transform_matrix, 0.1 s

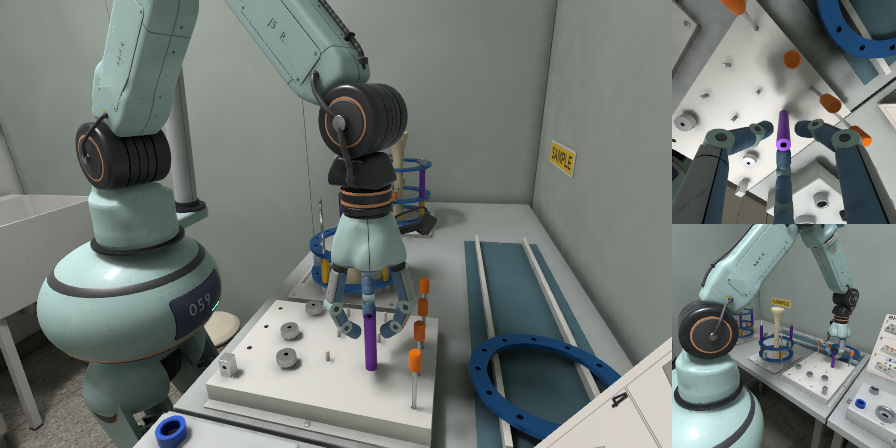R 470 -140 72, 0 0 -100, 25 -97 0, 29, tips 0 -22 147, 19 11 146, -19 11 147. Base. Camera 560 -535 349, -29 90 -33, 96 29 -6
matrix: 0.968 0.250 0.000 0.470 0.250 -0.968 -0.002 -0.140 -0.001 0.001 -1.000 0.072; gripper: 0.029; thumb: 0.000 -0.022 0.147; index: 0.019 0.011 0.146; middle: -0.019 0.011 0.147
base: 0.000 0.000 0.000

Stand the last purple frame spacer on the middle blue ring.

matrix: 0.968 0.253 0.000 0.470 0.253 -0.968 -0.002 -0.140 0.000 0.002 -1.000 0.072; gripper: 0.023; thumb: 0.000 -0.017 0.147; index: 0.015 0.009 0.146; middle: -0.015 0.009 0.147
